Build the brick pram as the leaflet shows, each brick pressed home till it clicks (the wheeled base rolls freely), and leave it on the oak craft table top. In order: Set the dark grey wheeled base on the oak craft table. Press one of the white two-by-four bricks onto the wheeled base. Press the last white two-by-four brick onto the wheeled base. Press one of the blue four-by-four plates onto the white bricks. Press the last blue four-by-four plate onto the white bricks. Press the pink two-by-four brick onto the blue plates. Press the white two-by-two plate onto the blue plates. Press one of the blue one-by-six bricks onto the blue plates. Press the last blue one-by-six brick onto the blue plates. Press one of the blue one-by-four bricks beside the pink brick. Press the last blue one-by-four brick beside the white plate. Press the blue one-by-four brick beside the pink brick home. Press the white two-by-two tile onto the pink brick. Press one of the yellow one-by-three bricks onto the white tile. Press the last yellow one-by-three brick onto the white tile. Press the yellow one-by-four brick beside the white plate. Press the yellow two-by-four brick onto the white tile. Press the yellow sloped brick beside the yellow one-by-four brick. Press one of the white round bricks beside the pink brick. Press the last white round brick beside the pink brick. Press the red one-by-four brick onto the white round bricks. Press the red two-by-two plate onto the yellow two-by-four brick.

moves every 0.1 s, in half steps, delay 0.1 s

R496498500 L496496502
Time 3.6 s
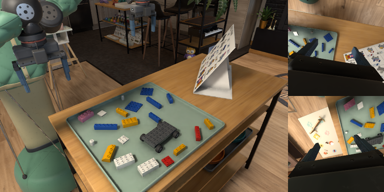C534 R423575380500600500582500558110e322565321 L497568492500600500582500558110e449485607

B500502500
B500506500
R500496502 B499511500
B499517500
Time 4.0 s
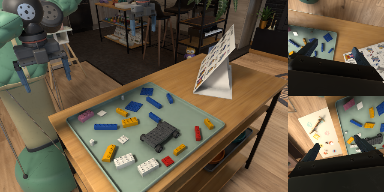C534 R424575381500600500582500558110e323565322 L498568493500600500582500558110e450485607

B499523500
L500498502 B498529500
B498534500
B498539500
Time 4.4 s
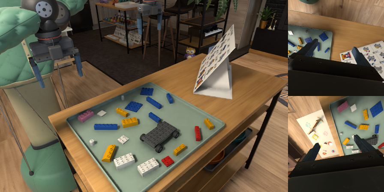C534 R433575388500600500582500558110e331565328 L507568500500600500582500558110e457485613

B498543500
R498498502 B498545500
B497548500
B497549500
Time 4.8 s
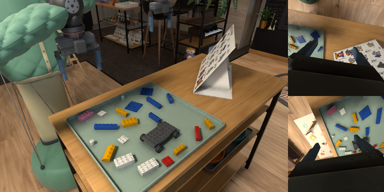C534 R448575399500600500582500558110e345565339 L522568511500600500582500558110e471485624

B497552500
B497552500
B497552500
B498551501
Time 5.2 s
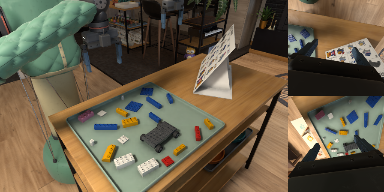C534 R465575413500600500582500558110e361565352 L539568525500600500582500558110e488485637

B498549501
B498546500
B497544500
B497541500
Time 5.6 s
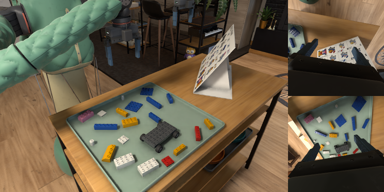C534 R481575425500600500582500558110e377565365 L555568537500600500582500558110e504485650

B498535500
B499531500
B499527500
B499521500
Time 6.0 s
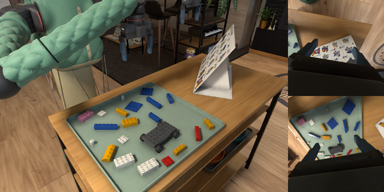C534 R493575435500600500582500558110e390565374 L567568547500600500582500558110e517485660

B499515500
B499508500
hold
hold
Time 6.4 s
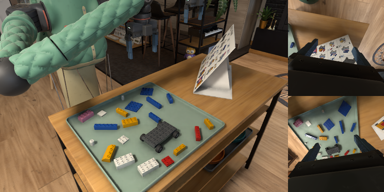C534 R497575438500600500582500558110e395565379 L571568550500600500582500558110e522485664

hold
hold
hold
hold
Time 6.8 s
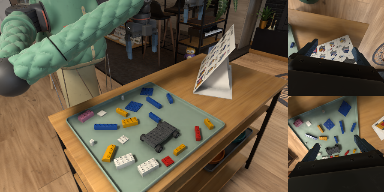C534 R497575438500600500582500558110e395565379 L571568550500600500582500558110e522485664

hold
hold
hold
hold
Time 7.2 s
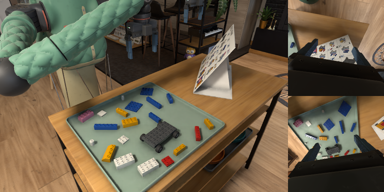C534 R497575438500600500582500558110e395565379 L571568550500600500582500558110e522485664

R501492488500510500500e496476496
R505490472500520500497e483446488
R509506457500528498500e471440485
R509532451500534498491e469444487
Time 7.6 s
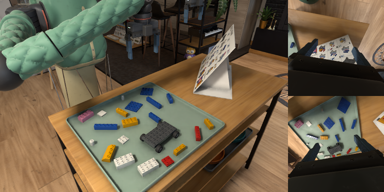C534 R498574434500600500587500549107e393559377 L571568550500600500582500558110e522486664

R510546445500538500500e471444489 Le515508494
R510548445500540500493e483470494
R512548445500540498500e490502497
R512550447500538498493
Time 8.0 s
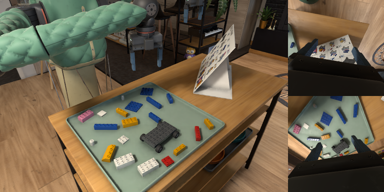C534 R501584422499600500597500523094e386548375 L571568550500600500582500558110e522485664

R512550445500538500500
R510548447498538500493
R510548447498538498500
R510548447500538498500
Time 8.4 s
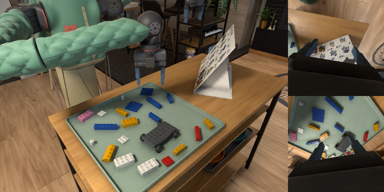C534 R504596411500600500600500495080e384553374 L571568550500600500582500558110e522486664

R512550447500540500500
R512550447500540500500
R512550447498538500500
R512550445498538498500
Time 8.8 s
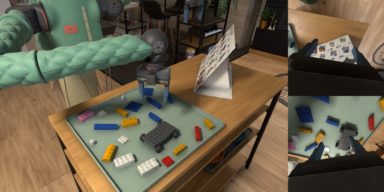C534 R507607399499600500594501466080e383559374 L571568550500600500582500558110e522486665

R511548449500538498500
R509548449500538500500
R509548451498536500500
R509546457498534500500
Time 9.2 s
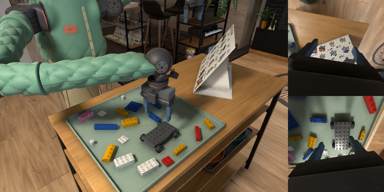C534 R510618388500600500581501441080e384564375 L571568550500600500582500558110e522486665

R505536472500524498500
R502524484500516498500
R499510492498508500500
hold
